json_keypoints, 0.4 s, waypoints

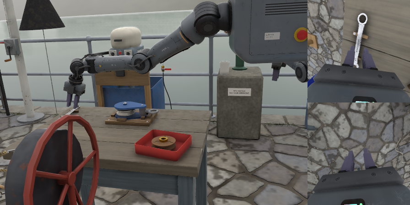R 635 -210 69, 21 2 -98, 88 -45 18, 30. L 262 910 55, 4 29 -96, -13 -95 -29, 26. Base. Camera -1148 354 507, 95 9 -30, 8 -100 -6
{"right": {"points": [610.8, -212.3, 186.8, 613.5, -199.0, 65.0, 657.5, -221.6, 73.9]}, "left": {"points": [257.1, 875.7, 170.3, 259.2, 888.0, 48.8, 265.1, 931.8, 62.1]}, "base": [0.0, 0.0, 0.000]}

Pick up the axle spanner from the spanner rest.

{"right": {"points": [610.7, -212.5, 186.7, 613.4, -199.3, 64.8, 657.4, -221.9, 73.7]}, "left": {"points": [258.8, 888.4, 133.1, 261.0, 900.9, 11.6, 267.0, 944.8, 25.1]}, "base": [0.0, -0.1, 0.000]}
